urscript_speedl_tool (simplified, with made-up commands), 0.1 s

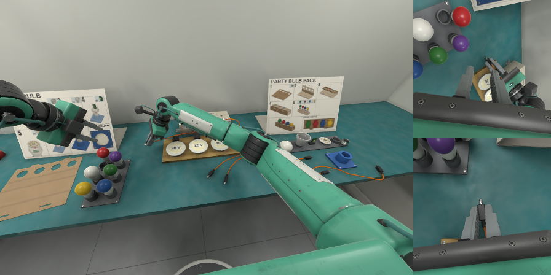R -260 475 485, -54 83 -13, -34 -8 94, 11. L -363 321 365, 16 84 52, 31 -55 78, 28. Base. Camera 540, 0 68 74, 100 0 0

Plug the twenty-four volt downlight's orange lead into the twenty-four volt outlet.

right: speedl(in_tool([-0.119, 0.057, -0.145, -0.45, -0.53, -1.13]), a=5)
right: rq_move(255)
left: speedl(in_tool([0.000, 0.000, 0.000, 0.00, 0.00, 0.00]), a=5)
left: rq_move(190)
set_base([0.000, 0.000, 0.00])
